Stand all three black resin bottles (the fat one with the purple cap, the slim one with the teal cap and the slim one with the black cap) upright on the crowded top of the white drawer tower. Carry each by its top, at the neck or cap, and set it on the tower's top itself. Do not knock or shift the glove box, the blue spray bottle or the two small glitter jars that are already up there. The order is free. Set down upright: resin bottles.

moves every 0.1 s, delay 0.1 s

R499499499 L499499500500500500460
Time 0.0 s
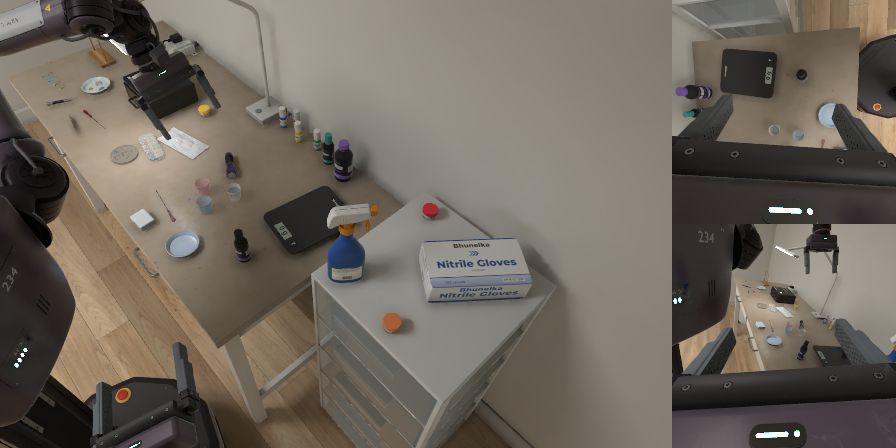C551 R434658315466507594588467534110e388675212 L426658446539590480421521442110e327617444

L504502505500498500460
R499500500 L512507513499494499460
L520511523498490499500
L527514531498486498460
L530516534498484498463
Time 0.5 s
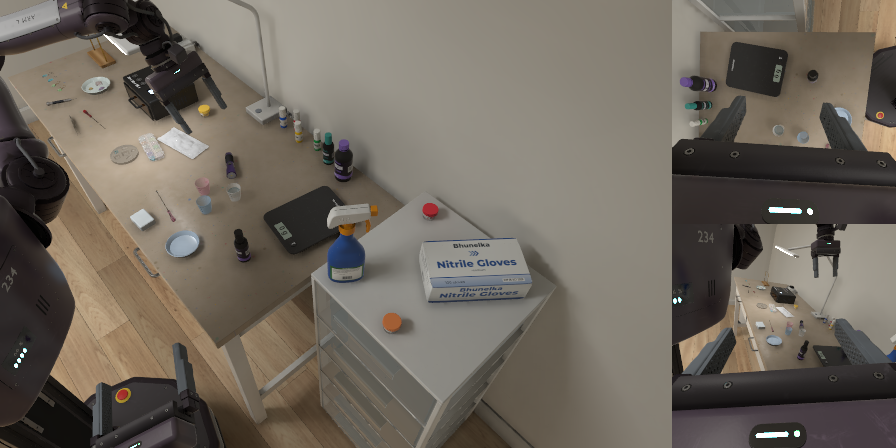C551 R434658315466507594588467534110e388675212 L437664458543589485433520428060e334618448

L530515533498483498500
R498499499 L529514532498482498500
L528513530497482498500
L526513529497482497500
L525514529498482497500
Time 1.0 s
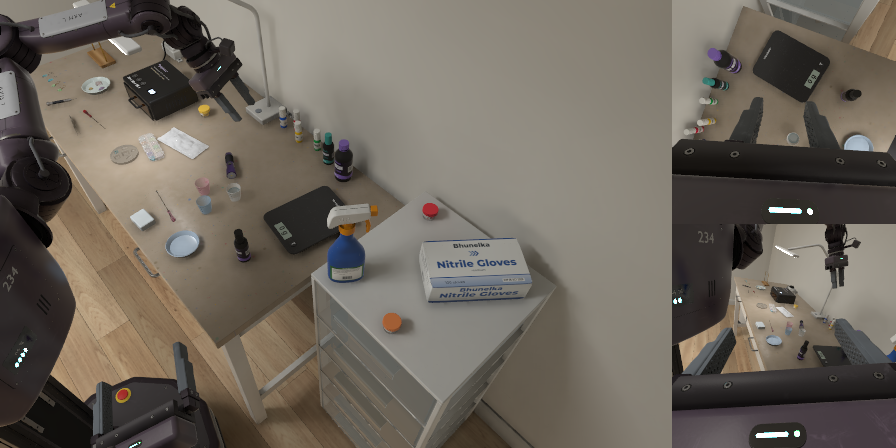C551 R434658315466507594588467534110e388675212 L451672474549587494458517411044e346621456

L525514529498482498500
L525513528498483498500
L524515527498483498500
L522516527498482498500
L520518526498482497500
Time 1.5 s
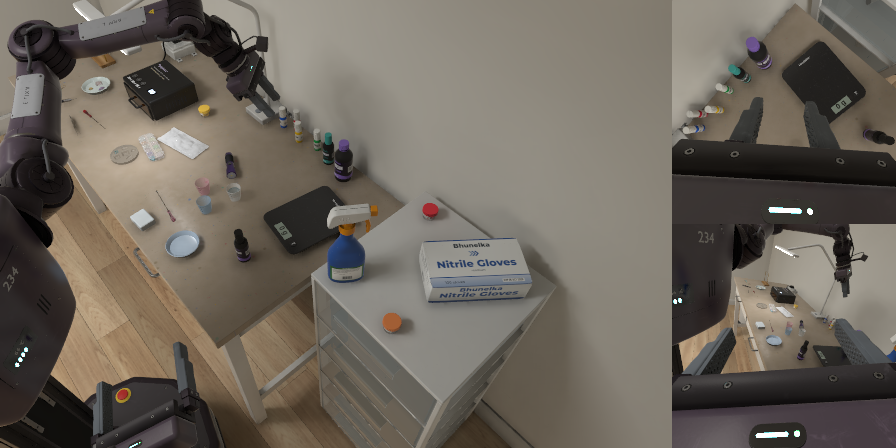C551 R434658315466507594588467534110e388675212 L465681490551586507491513401044e359627461

L519519526498482497500
L518522525497483498500
L518526524497483498500e527530507
L517528522498482498500
L517530522498482498500
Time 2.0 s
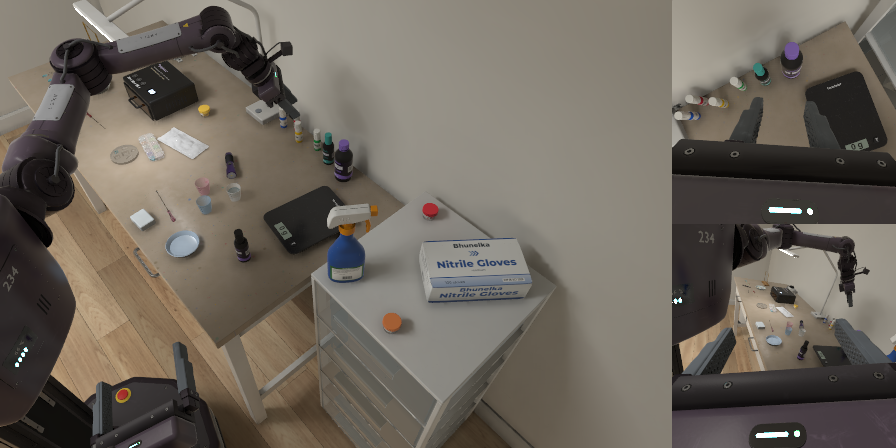C551 R434658315466507594588467534110e388675212 L476695505550584519524507403044e372641465

L516533522498483498500
L515536520498483498500
L517537519498483498500
L519537518498484498500
L518533514499487498500
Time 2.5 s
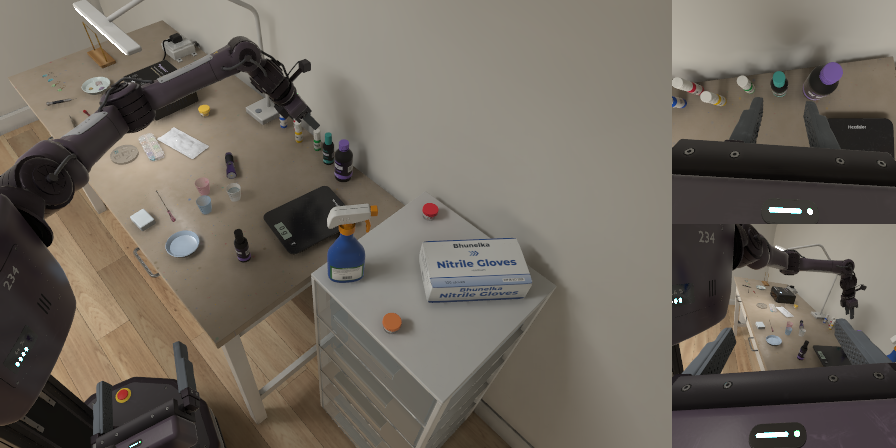C551 R434658315466507594588467534110e388675212 L486716517545584530555501416044e389664461

L514525510500492498500
L508513506500497499500
L502503502
L499498500
hold
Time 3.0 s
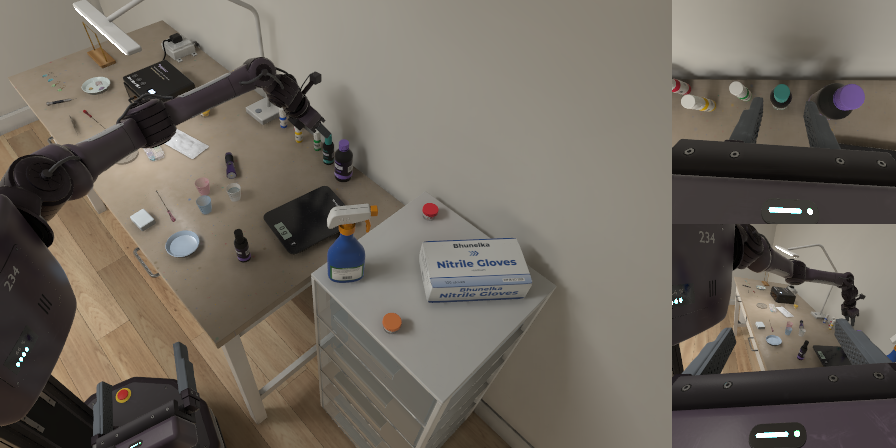C551 R434658315466507594588467534110e388675212 L490724520543584533560500420044e396668458

hold
hold
L499498498
L498497497
hold
hold
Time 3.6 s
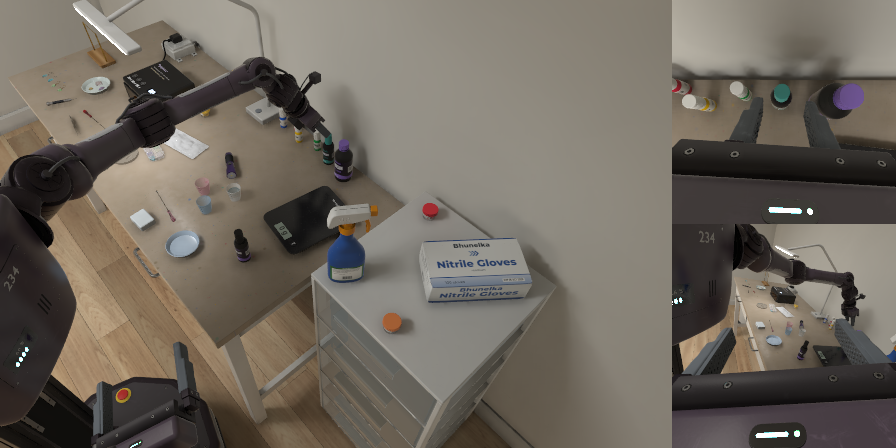C551 R434658315466507594588467534110e388675212 L490724520543584533560500420044e395668458

hold
L502506502
L506515505500499500500
L509521507
L510522508
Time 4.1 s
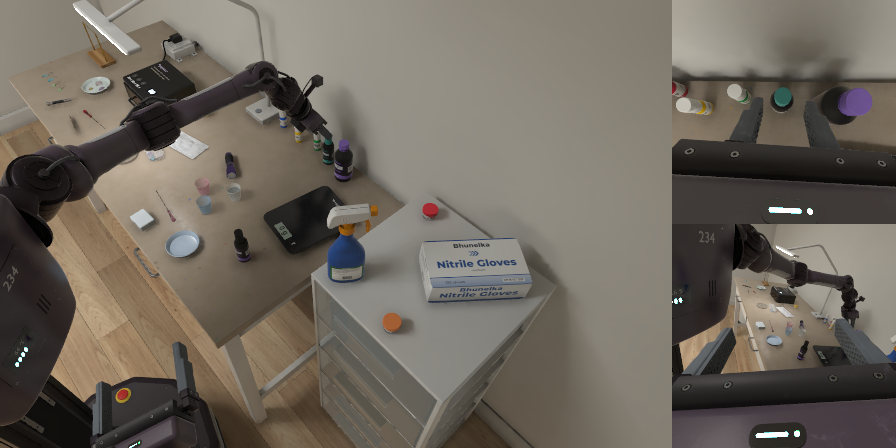C551 R434658315466507594588467534110e388675212 L493730522543584533561500421044e402669455

L508517506
L505511504501500499460
L501505502501500499460
L499501499501500500460
hold
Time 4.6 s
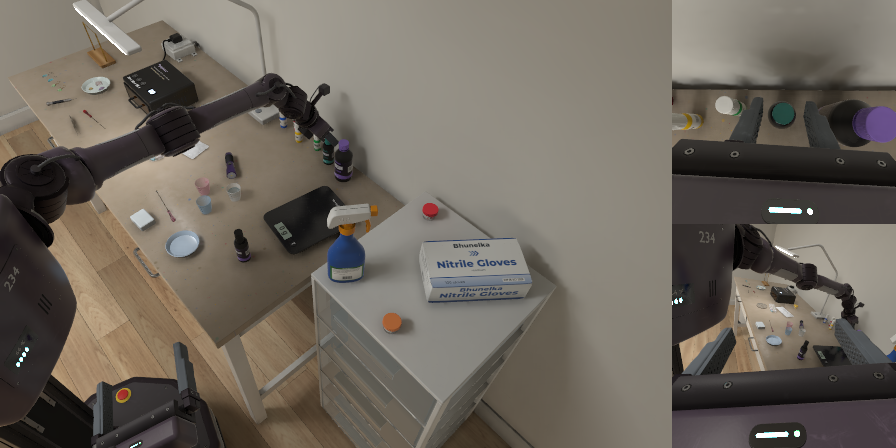C551 R434658315466507594588467534110e388675212 L496736525543584533561500421042e411667450

L498498498500499500460
L498498499500499500472
hold
hold
L498498497
